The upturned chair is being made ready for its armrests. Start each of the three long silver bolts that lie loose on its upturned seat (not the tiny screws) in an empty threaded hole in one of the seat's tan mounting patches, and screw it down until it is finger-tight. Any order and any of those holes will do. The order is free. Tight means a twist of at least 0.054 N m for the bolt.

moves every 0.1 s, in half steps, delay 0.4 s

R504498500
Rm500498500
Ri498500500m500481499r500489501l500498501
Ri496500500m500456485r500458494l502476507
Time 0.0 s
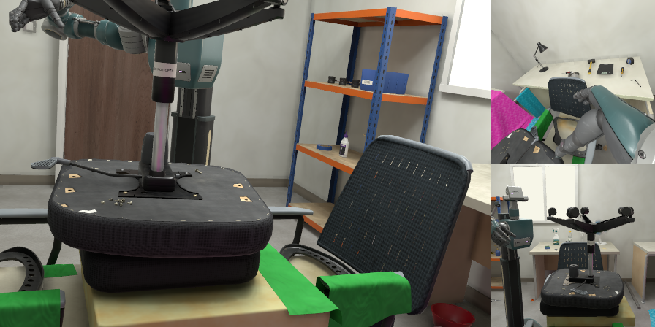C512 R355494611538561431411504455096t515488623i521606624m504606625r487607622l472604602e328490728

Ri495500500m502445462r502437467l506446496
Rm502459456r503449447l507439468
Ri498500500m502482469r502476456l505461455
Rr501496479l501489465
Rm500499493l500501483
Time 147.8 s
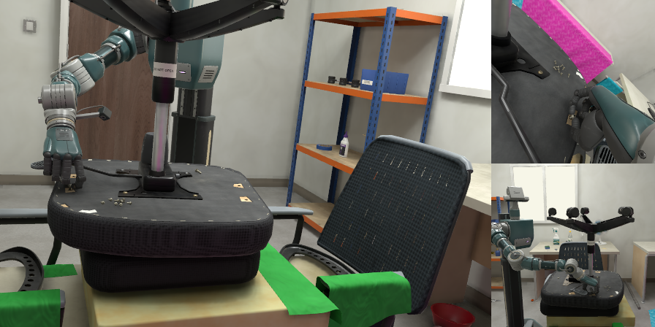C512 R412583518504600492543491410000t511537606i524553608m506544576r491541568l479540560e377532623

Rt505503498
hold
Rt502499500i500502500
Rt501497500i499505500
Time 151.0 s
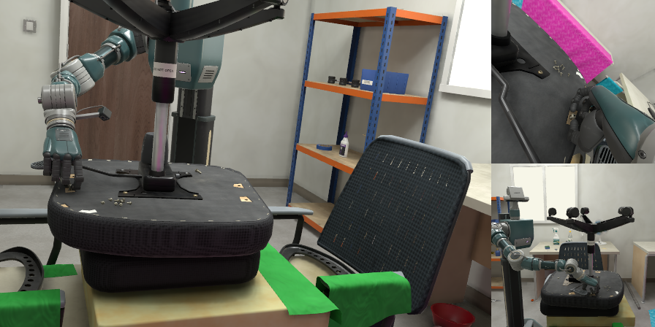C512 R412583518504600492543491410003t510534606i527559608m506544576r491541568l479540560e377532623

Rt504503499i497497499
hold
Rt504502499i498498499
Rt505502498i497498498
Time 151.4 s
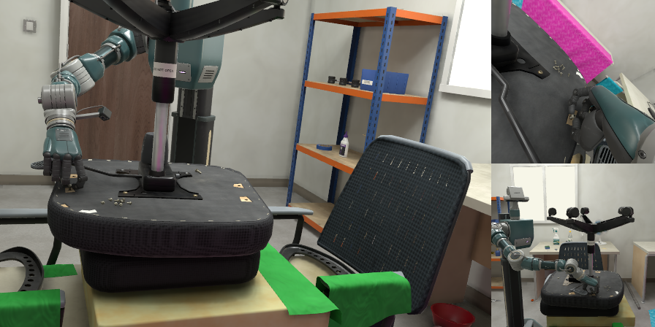C512 R412583518504600492543491410000t510538606i525553607m506544576r491541568l479540560e377532623

Rt506502498i497498498
Ri497498498
Rt505503498i498497498
hold
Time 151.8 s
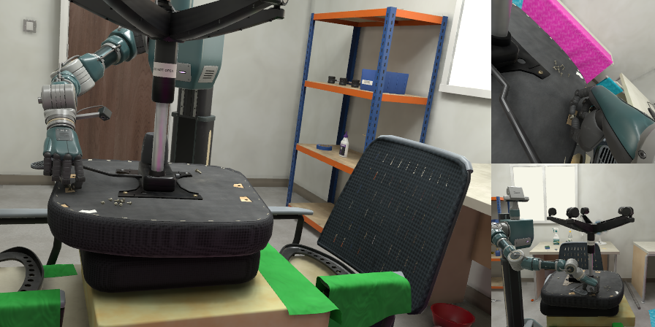C512 R412583518504600492543491410000t513537606i523554608m506544576r491541568l479540560e377532623

Rt503499500i499501500
Rt502498500i499503500
Rt502497500i499505500
Rt500498500i500504500
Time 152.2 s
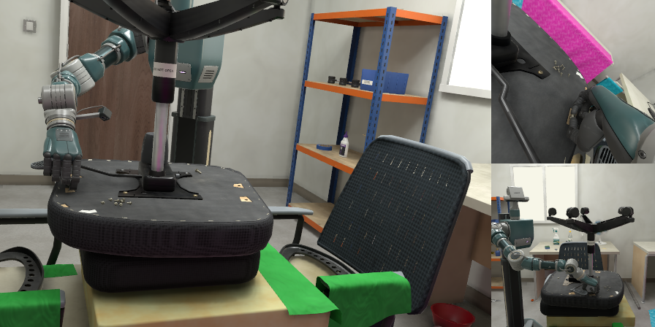C512 R412583518504600492543491410000t517536606i520555608m506544576r491541568l479540560e377532623

Rt495499500i503502500
Rt491501500i507499500
Rt490502500i509496500
Rt494503500i506496500
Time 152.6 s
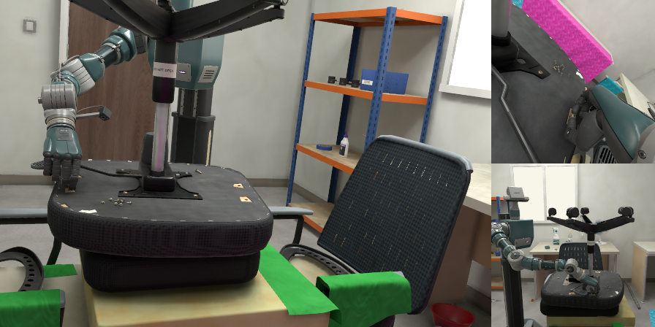C512 R412583518504600492543491410005t518533606i519560608m506544576r491541568l479540560e377532623

Rt499504499i501495499
Rt503505499i497494498
Rt504506499i495494498
Rt504504500
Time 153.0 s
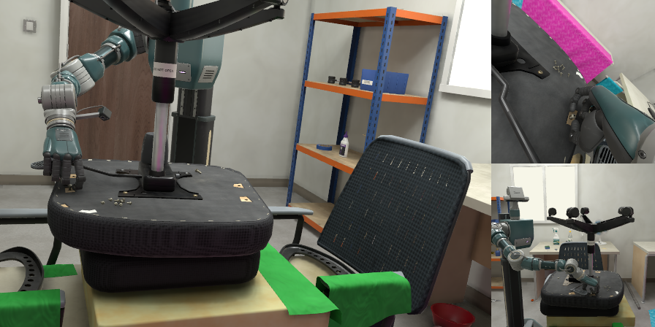C512 R412583518504600492543491410002t508534606i528557608m506544576r491541568l479540560e377532623

hold
Rt504502499i498498499
Rt505502498
Rt505502498i497498498
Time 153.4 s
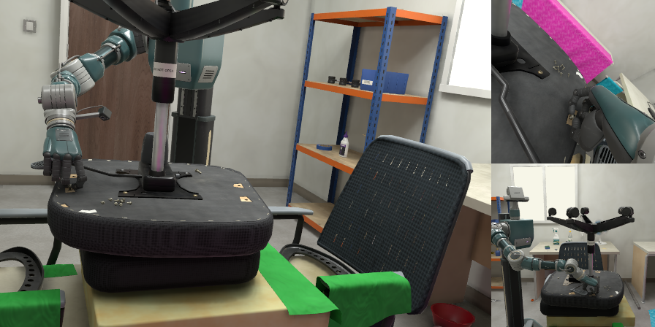C512 R412583518504600492543491410000t510538606i524553608m506544576r491541568l479540560e377532623

Rt505502498i497498498
Rt505503498i497498498
Rt505503498
hold
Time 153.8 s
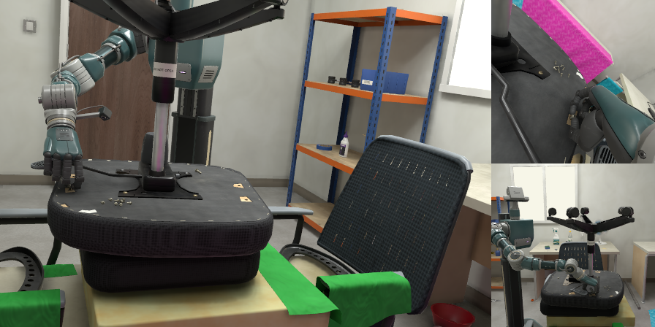C512 R412583518504600492543491410000t513536606i522554608m506544576r491541568l479540560e377532623

Rt502499500i499502500
Rt501498500i499505500
Rt500497500
Rt497498500i502503500
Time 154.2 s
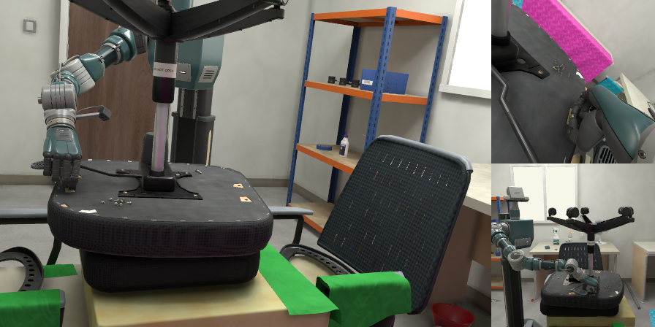C512 R412583518504600492543491410000t517535606i519556608m506544576r491541568l479540560e377532623

Rt493500500i506500500
Rt491502500i509497500
Rt492502500
Rt497503500i503495500
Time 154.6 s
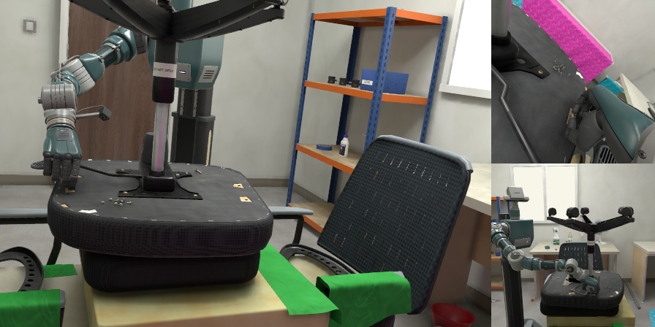C512 R412583518504600492543491410005t517533606i519560608m506544576r491541568l479540560e377532623

Rt501505499i498494499
Rt504506499i496493498
Rt504505499
Rt504503500
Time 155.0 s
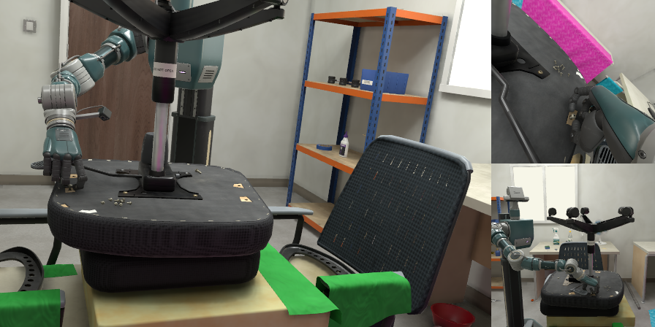C512 R412583518504600492543491410001t508535606i527557608m506544576r491541568l479540560e377532623

Rt504502499i498498499
Rt504502499i497498499
Rt505502498
Rt505502498i496498498
Rt506503498
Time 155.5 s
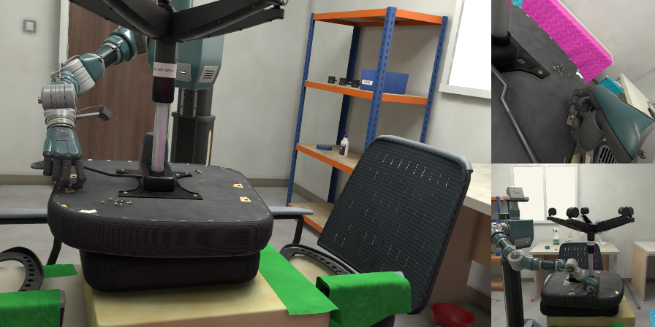C512 R412583518504600492543491410000t511538606i525553608m506544576r491541568l479540560e377532623

Rt505503498i497498498
hold
Rt502499500i499501500
Rt502498500i500504500
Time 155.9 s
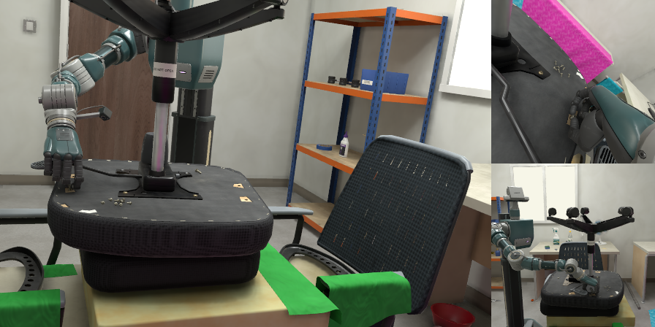C512 R412583518504600492543491410000t514536606i521555608m506544576r491541568l479540560e377532623

Rt502497500i500505500
Rt499498499i501504499
Rt494499500i504501500
Rt491501500i508498500
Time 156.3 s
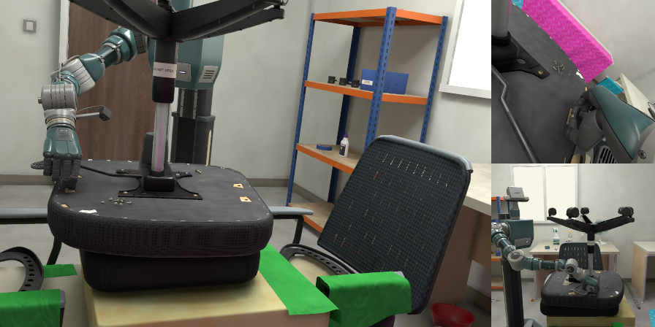C512 R412583518504600492543491410001t517535606i518556609m506544576r491541568l479540560e377532623

Rt490502500i508496500
Rt495503500i505496500
Rt500504500i500495499
Rt504506499i497494498
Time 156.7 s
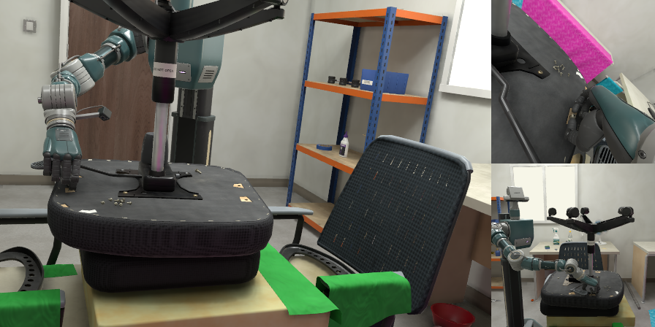C512 R412583518504600492543491410005t515532605i521561608m506544576r491541568l479540560e377532623

Rt505506499i496494498
Rt504504499i497496499
hold
hold
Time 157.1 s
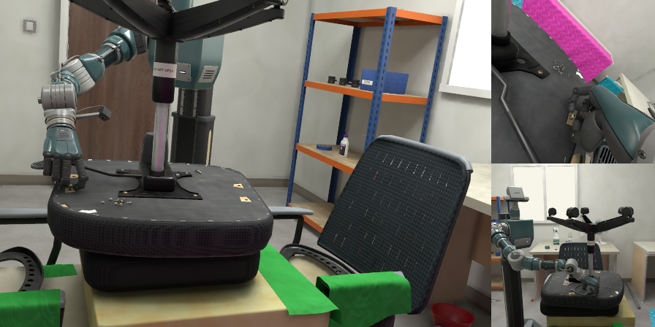C512 R412583518504600492543491410000t510537606i526554607m506544576r491541568l479540560e377532623

Rt503502499i498498499
hold
hold
Ri498498498
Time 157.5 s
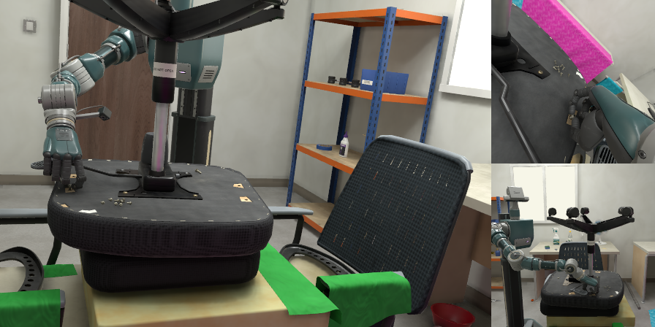C512 R412583518504600492543491410000t511538606i525553608m506544576r491541568l479540560e377532623

hold
hold
Rt499499499i501502500
Rt498498499i503504500
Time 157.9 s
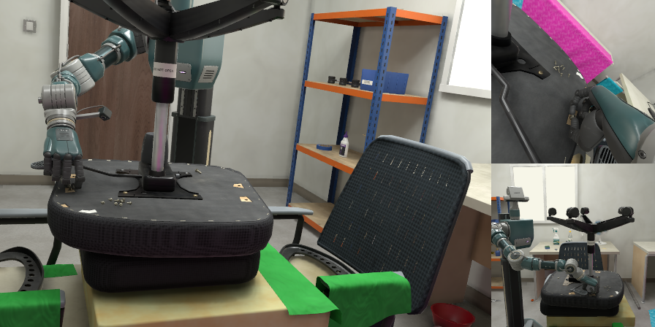C512 R412583518504600492543491410000t512537606i523554608m506544576r491541568l479540560e377532623

Rt498498499i503504500
Rt498499500i503502500
Rt497499500i502500500
Rt497500500i503499500
Rt498501500i501498500
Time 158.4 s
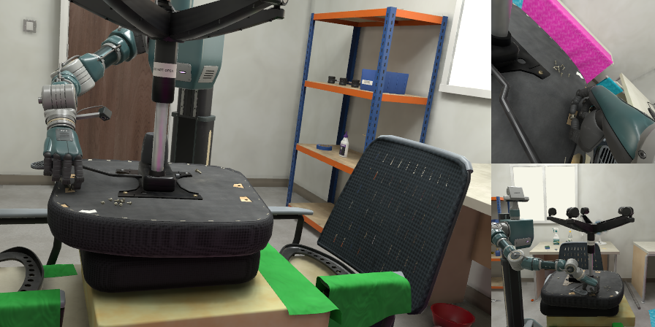C512 R412583518504600492543491410001t511535605i525558608m506544576r491541568l479540560e377532623

Rt500502500i499497500
Rt503504500i497495499
Rt505506499i496494498
Rt505504500
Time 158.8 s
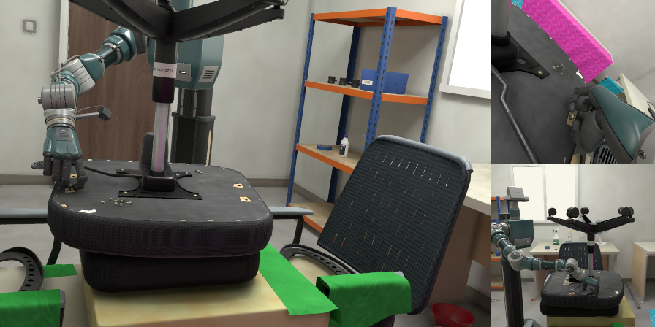C512 R412583518504600492543491410001t508535605i528557608m506544576r491541568l479540560e377532623

Ri498497499
hold
hold
hold
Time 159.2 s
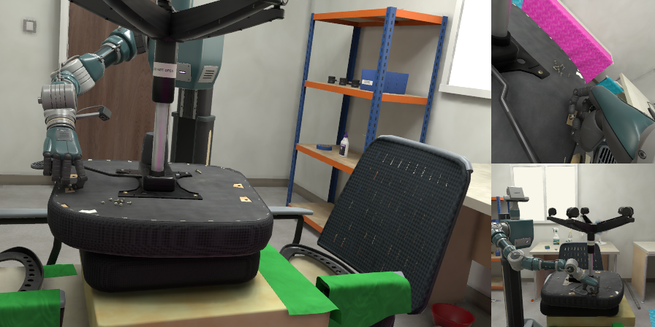C512 R412583518504600492543491410000t510538606i525553607m506544576r491541568l479540560e377532623

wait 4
Rt502503498
Rt499500499i500500499
Rt497498499i503503500
Rt497497500i503504500
Rt500497500i500505500
Rt505497500i496504500
Rt508497500i493504500
Rt507498500i493502500
Rt499500500i500501500
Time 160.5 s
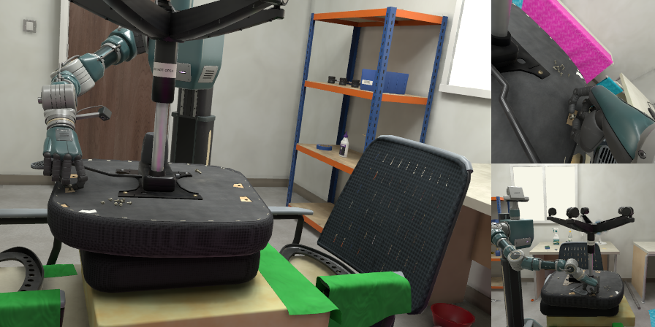C512 R412583518504600492543491410000t508536606i527556608m506544576r491541568l479540560e377532623

Rt502499501i498502500m500499499r500500499l500499499
Ri498502500m500499498
hold
Rt501499500
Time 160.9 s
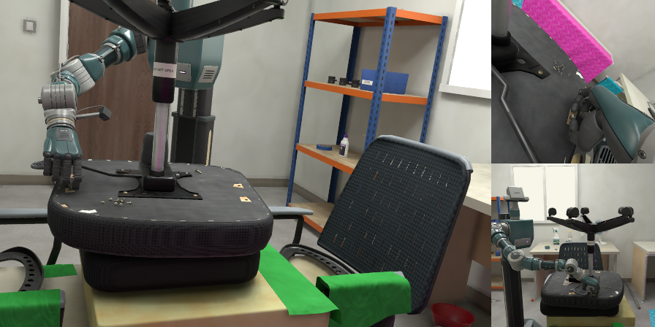C512 R412583518504600492543491410005t516533605i520561608m506544576r491541568l479540560e377532623

R502500501r499500499
hold
hold
hold
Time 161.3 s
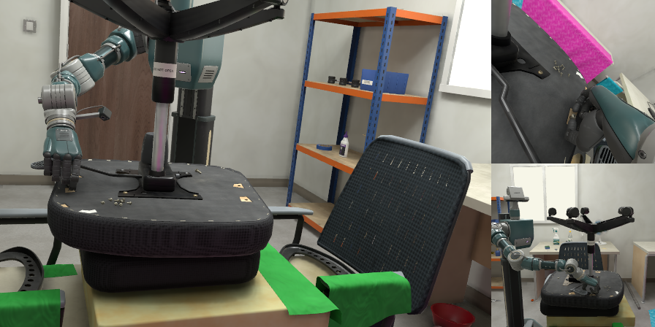C512 R412583518504600492543491410006t517532606i518563608m506543574r491541567l479539560e377532623

Rt500502500i500497500
Rt500505500i500495500
hold
Ri501495500
Rt500497500i501495500
Ri500497500
Rt500501499i500498499r500500499
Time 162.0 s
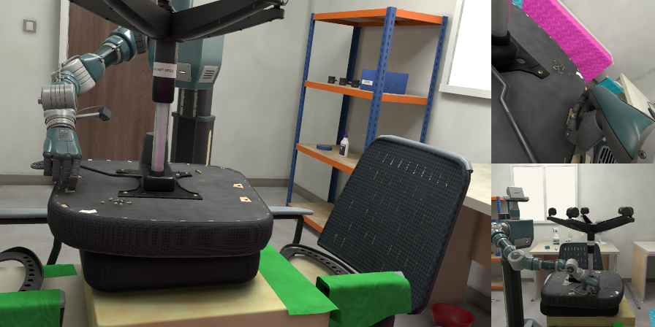C512 R412583518504600492543491410002t517535606i518559608m506543574r490541566l479539560e377532623

Ri500499498m500500497r500500497l500500497
Ri501498498
Rt501502499m500500497r500500497
Rm500500497r500500497l500501498
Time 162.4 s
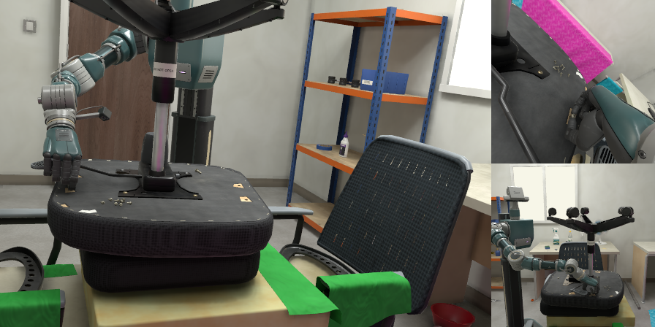C512 R412583518504600492543491410002t517532606i519556609m506543574r490541566l479539560e377532623

Rr500501498
Ri500497499r500501498
hold
hold
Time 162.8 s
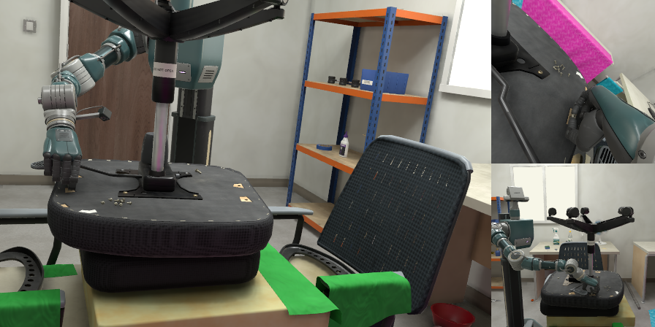C512 R412583518504600492543491410000t518534606i519556608m506543570r490540562l478540556e377532623

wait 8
Ri500500499m500500501r500500501l500500501
Rt500498500i500504500m500500503r500500502l500500502
Rt499498500i501505500r500500503
Rt496498500i504503500m500500503r500500503l500500502
Rt493500500i507499500m500500503l500500502
Rt491502500i508497500r500500502
Rt494503500i505496500m500501502l501500502
Rt498504500i501496500r500500502
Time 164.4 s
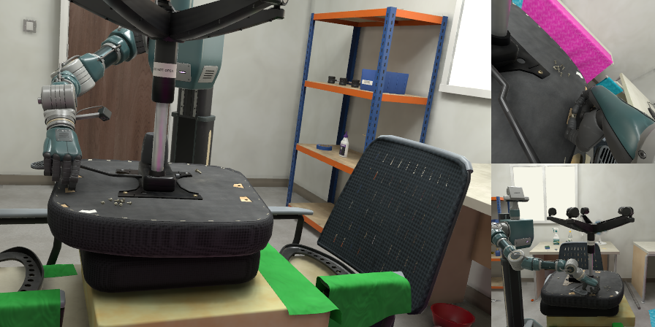C512 R412583518504600492543491410004t517533606i519560608m506543571r490541563l478540557e377532623

Rt503505499i497494499
Rt505506498i496494498m500500501
Rt505504499l500500501
R504498502t504503499i498497499
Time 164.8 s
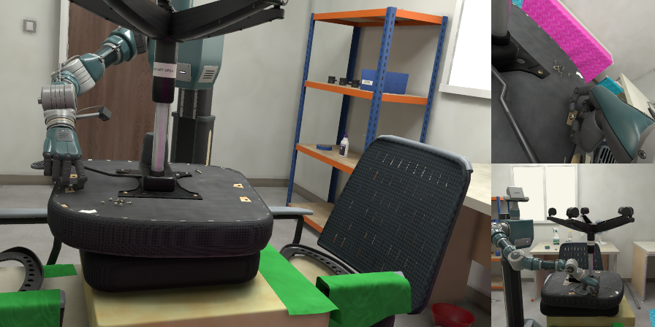C512 R412583518504600492543491410001t508535606i528557608m506544574r490541565l478540559e377532623

Rt504502499i498498499
Ri497498499m500500501r500500501
Rt505502498i497498498
Rt505503498i496498498
